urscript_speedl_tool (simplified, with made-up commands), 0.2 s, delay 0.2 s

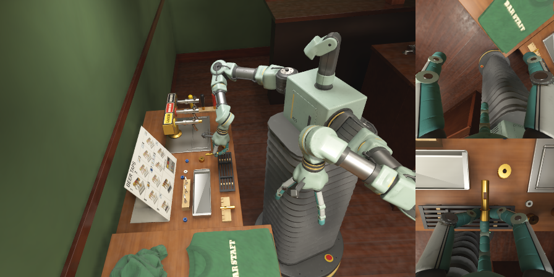R -36 1104 1171, -21 98 0, 47 10 88, 12, tips 0 -16 146, 14 9 146, -8 5 143. L 240 753 570, 0 100 0, -98 0 21, 142, tips 0 82 147, 71 -41 147, -71 -41 147. Base. Camera 1204, -5 65 76, 100 8 0

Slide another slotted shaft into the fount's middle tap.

right: speedl(in_tool([0.139, 0.183, -0.042, 0.01, 0.02, -0.02]), a=5)
right: rq_move(255)
right: set_thumb([0.000, 0.000, 0.000])
right: set_index([0.000, 0.000, 0.000])
right: set_middle([0.000, 0.000, 0.000])
left: speedl(in_tool([0.000, 0.000, 0.000, 0.00, 0.00, 0.00]), a=5)
left: rq_move(0)
left: set_thumb([0.000, 0.000, 0.000])
left: set_index([0.000, 0.000, 0.000])
left: set_middle([0.000, 0.000, 0.000])
set_base([0.000, 0.000, 0.00])
